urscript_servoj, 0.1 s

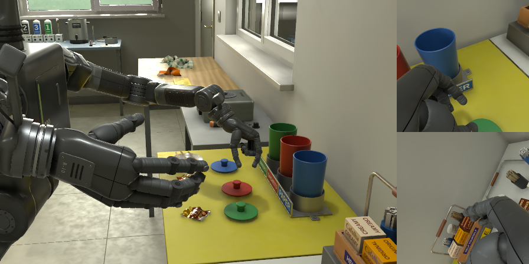R joints 1 54 56 115 -94 78 -90, 384 -469 461, 64 76 -8, 70 -63 -34, 96, tips 15 -12 123, 21 106 124, 4 106 125, -13 107 122, -28 104 102. L joints 53 48 -57 97 59 -51 55, 553 166 151, 1 -50 -87, -100 -4 1, 16, tips 15 -25 125, 15 -69 125, 6 -44 74, -10 -40 66, -21 -39 60. Torso joints 341. Base. Camera 433 -979 662, -2 94 -34, 100 1 0
servoj([0.0240, 0.9397, 0.9836, 2.0049, -1.6446, 1.3653, -1.5669]) # right
rq_move(0) # right
set_thumb([0.015, -0.012, 0.123]) # right
set_index([0.021, 0.106, 0.124]) # right
set_middle([0.004, 0.106, 0.125]) # right
set_ring([-0.013, 0.107, 0.122]) # right
set_little([-0.028, 0.104, 0.102]) # right
servoj([0.9304, 0.8339, -0.9884, 1.6877, 1.0211, -0.8955, 0.9613]) # left
rq_move(212) # left
set_thumb([0.015, -0.025, 0.125]) # left
set_index([0.015, -0.069, 0.125]) # left
set_middle([0.006, -0.044, 0.074]) # left
set_ring([-0.010, -0.040, 0.066]) # left
set_little([-0.021, -0.039, 0.060]) # left
set_torso([0.341])
set_base([0.000, 0.000, 0.0000])

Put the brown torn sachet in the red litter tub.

servoj([0.8608, 0.8931, -1.0041, 1.7269, 1.1972, -0.8041, 0.7180]) # left
set_index([0.015, -0.068, 0.125]) # left
set_ring([-0.010, -0.041, 0.066]) # left
set_little([-0.022, -0.039, 0.059]) # left
